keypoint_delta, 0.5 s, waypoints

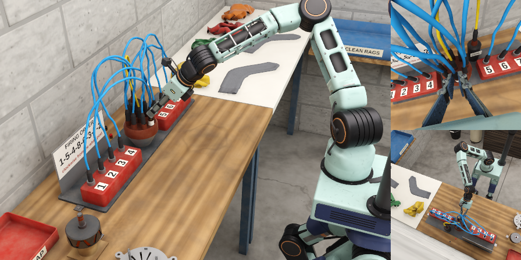R -155 771 1250, -60 77 23, 38 1 93, 13. Base. Camera 924, -1 56 83, 100 2 0

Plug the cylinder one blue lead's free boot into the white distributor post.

R497530502516509507506509482 B500500500
